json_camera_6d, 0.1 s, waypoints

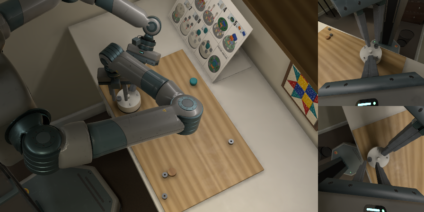R -151 -35 1706, 3 52 85, 100 -2 -2, 35. L -104 -72 1752, -30 91 28, -89 -37 26, 0. Base. Camera 1534, -2 -52 -86
{"right": {"position": [-0.151, -0.035, 1.706], "rotation": [-0.006, -0.853, 0.521, 1.000, -0.018, -0.019], "gripper": 0.035}, "left": {"position": [-0.104, -0.072, 1.752], "rotation": [-0.339, 0.173, -0.925, -0.891, -0.375, 0.257], "gripper": 0.000}, "base": [0.000, 0.000, 0.000]}

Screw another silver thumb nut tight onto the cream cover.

{"right": {"position": [-0.135, -0.003, 1.688], "rotation": [-0.097, -0.848, 0.521, 0.995, -0.096, 0.029], "gripper": 0.036}, "left": {"position": [-0.105, -0.070, 1.755], "rotation": [-0.347, 0.187, -0.919, -0.888, -0.382, 0.257], "gripper": 0.000}, "base": [0.000, 0.000, 0.000]}
